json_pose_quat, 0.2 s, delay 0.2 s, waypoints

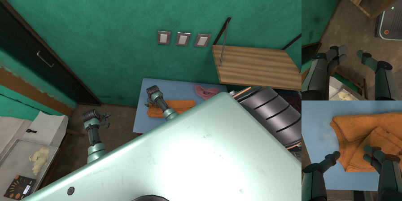R 435 -221 50, 0 0 -100, -47 -88 0, 53, tips 0 -35 145, 12 35 147, -12 34 147. L 476 163 70, 14 -9 -99, -99 1 -14, 21, tips 0 20 145, 12 -19 147, -12 -19 147. Base. Head -28 62. Camera 110 -30 868, 41 -22 -88, -47 -88 0
{"right": {"position": [0.435, -0.221, 0.050], "rotation": [0.002, 0.970, -0.243, -0.001], "gripper": 0.053, "thumb": [0.000, -0.035, 0.145], "index": [0.012, 0.035, 0.147], "middle": [-0.012, 0.034, 0.147]}, "left": {"position": [0.476, 0.163, 0.070], "rotation": [0.018, -0.700, 0.709, -0.081], "gripper": 0.021, "thumb": [0.000, 0.020, 0.145], "index": [0.012, -0.019, 0.147], "middle": [-0.012, -0.019, 0.147]}, "base": [0.000, 0.000, 0.000], "head": [-0.486, 1.083]}

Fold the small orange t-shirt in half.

{"right": {"position": [0.434, -0.222, 0.029], "rotation": [0.001, 0.970, -0.243, 0.000], "thumb": [0.000, -0.036, 0.145], "middle": [-0.012, 0.035, 0.146]}, "left": {"position": [0.477, 0.162, 0.070], "rotation": [0.021, -0.699, 0.711, -0.075], "thumb": [0.000, 0.020, 0.146], "middle": [-0.012, -0.018, 0.147]}, "head": [-0.484, 1.083]}
